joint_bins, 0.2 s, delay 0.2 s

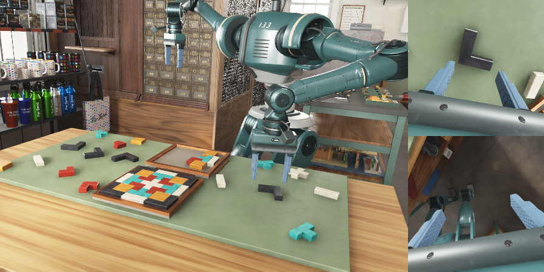R joints -18 121 29 132 -63 76 -129, 316 -271 276, 0 0 -100, 0 -100 0, 110. L joints 44 84 -66 110 -102 71 -97, 353 424 53, 0 0 -100, 83 -56 0, 70. Torso joints 439. Base. Camera 927 1046 403, -49 -82 -29, -87 49 5

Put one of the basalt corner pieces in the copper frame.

128 128 128 128 128 128 128 255 128 128 128 127 128 128 127 161 128 128 128 128
